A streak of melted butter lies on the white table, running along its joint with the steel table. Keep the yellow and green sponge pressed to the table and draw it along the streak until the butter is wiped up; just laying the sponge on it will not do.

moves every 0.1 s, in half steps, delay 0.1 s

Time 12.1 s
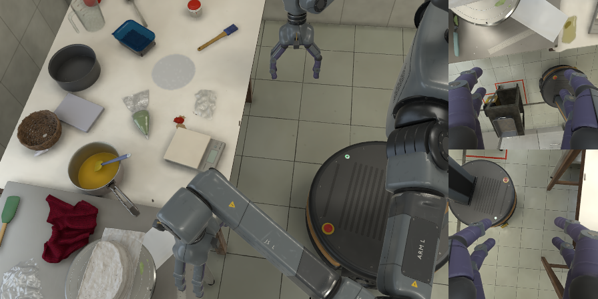C561 R532803488499593463400501504119t522431676i522569676m478570676r478430676e628713557 L460753321500600500535500594151t522588676i522412676m478412676r478588676e553718276

R557580522498486498500
R548588515498488498500
R539594510498488498500
R535596505498488500500e482512502
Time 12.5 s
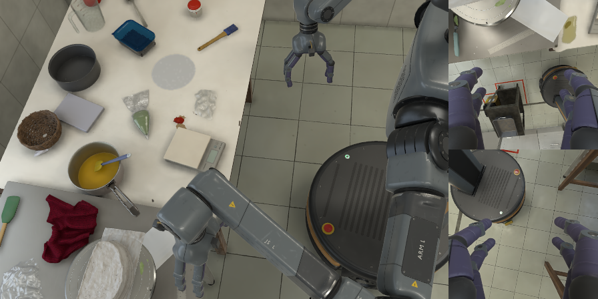C561 R543820492503592461400502495119t522431676i522569676m478570676r478430676e633715556 L460753321500600500535500594151t522588676i522412676m478412676r478588676e553718276

R530598503500490500500
R529596505500490500500
R532598503498488500500
R530598503498490502500
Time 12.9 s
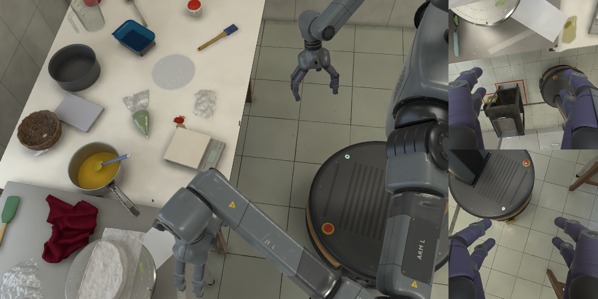C561 R551844493508591459401502485119t522431676i522569676m478570676r478430676e626720556 L460753321500600500535500594151t522588676i522412676m478412676r478588676e553718276

R532598503500490500500
R530596503500488500500
R530596503498488502500
R532598503498490500500e459536490
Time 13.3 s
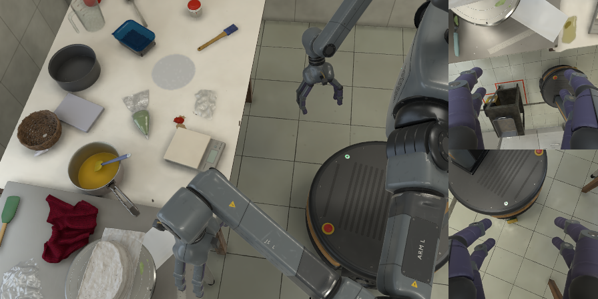C561 R557864493511591459403501477119t522431676i522569676m478570676r478430676e620727555 L460753321500600500535500594151t522588676i522412676m478412676r478588676e553718276

R530598503500490500500
R528596503500490502500
R532596503498490500500
R530596503498490500500
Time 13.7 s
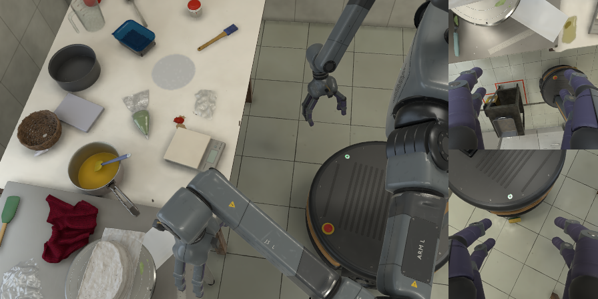C561 R565889494515590458405501468119t522431676i522569676m478570676r478430676e609740551 L460753321500600500535500594151t522588676i522412676m478412676r478588676e553718276

R528596503500488502500e463556470
R528596503500488502500e464558463
R526588503500490500500e474556462
R526578501500492500500e482554462
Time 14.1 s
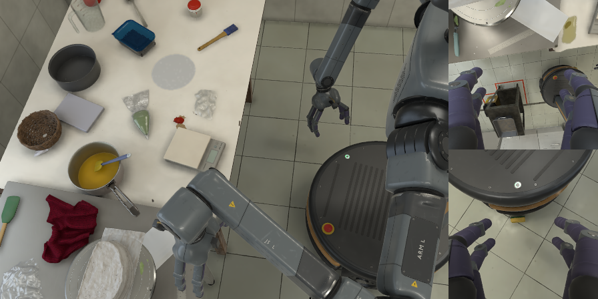C561 R571908494518589458408500461119t522431676i522569676m478570676r478430676e603750545 L460753321500600500535500594151t522588676i522412676m478412676r478588676e553718276

R518556502500494500500
R510532503500496500500
R502514502
hold
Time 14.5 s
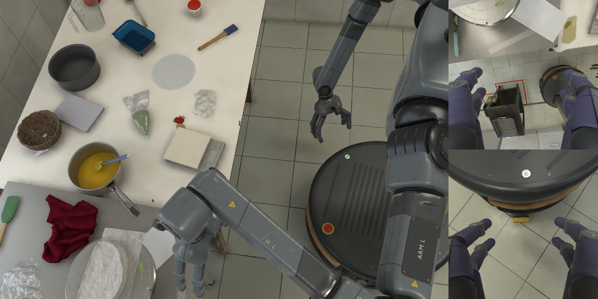C561 R574919495520589458410500457119t522431676i522569676m478570676r478430676e600760538 L460753321500600500535500594151t522588676i522412676m478412676r478588676e553718276

hold
hold
R500504500 L500504500
R500514500e498512502 L500514500e500514500
